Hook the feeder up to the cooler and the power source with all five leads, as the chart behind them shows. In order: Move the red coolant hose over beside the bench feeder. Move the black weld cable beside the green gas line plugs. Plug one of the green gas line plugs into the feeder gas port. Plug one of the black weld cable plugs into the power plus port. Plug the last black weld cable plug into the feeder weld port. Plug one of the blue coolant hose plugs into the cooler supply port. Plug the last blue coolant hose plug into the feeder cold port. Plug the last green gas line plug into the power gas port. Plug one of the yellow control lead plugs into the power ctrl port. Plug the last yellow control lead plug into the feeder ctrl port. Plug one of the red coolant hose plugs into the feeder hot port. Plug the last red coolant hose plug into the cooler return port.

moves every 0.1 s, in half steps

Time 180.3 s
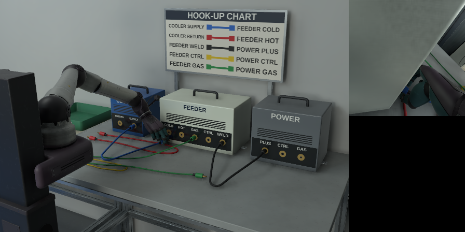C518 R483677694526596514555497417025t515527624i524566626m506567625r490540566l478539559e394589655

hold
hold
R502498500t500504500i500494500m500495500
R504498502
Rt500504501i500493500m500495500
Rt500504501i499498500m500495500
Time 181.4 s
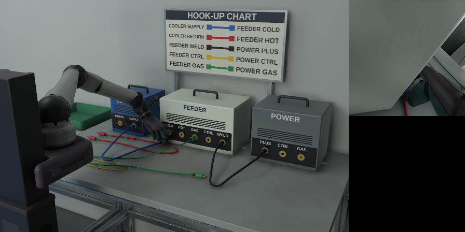C518 R483677695526596514555497417013t515531624i524559626m506560625r490540564l479539558e395589655

Rr500500497l501500497
Rm499489495r500500497
Rr500500497l500500498
Rr500500497l500500498
hold
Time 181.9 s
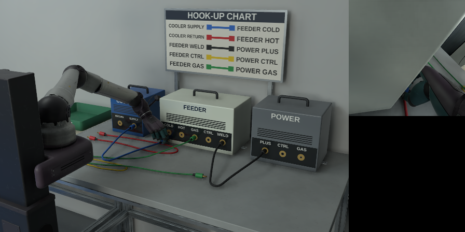C518 R483677695526596514555497417013t514532624i525559625m507560625r490540559l479540554e395589655

R500496498r500501498l500501498
R500486494500496500500
R498474490500490500500
R500466486502478500500r499501499l500501499
R501466482502466500500
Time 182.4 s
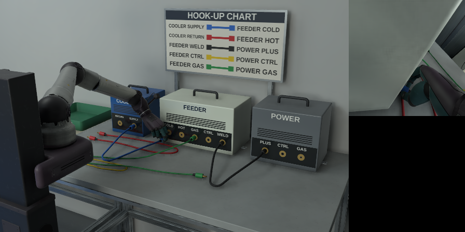C518 R483674694525596516561498421013t514532624i525559625m507560625r490541557l478541552e393586655

R501468480502456500500
R503474480502450500500r500502499
R503478482502450500500
R503482484502452500500
R502484486502460500500
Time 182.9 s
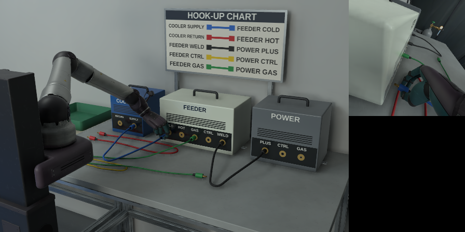C518 R483670692518595524583499444013t515532624i525559625m507559625r490543556l478541551e388574651

R502488488502468500500
hold
hold
hold
R500498496500498500500
hold
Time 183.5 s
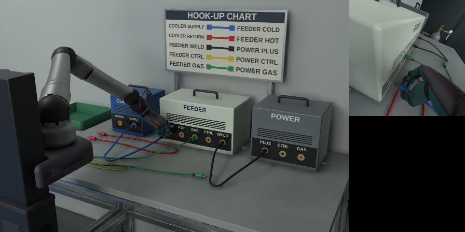C518 R483669691515595527588499453013t515532624i525559625m507559625r490543556l478541551e387570650

hold
hold
hold
hold
hold
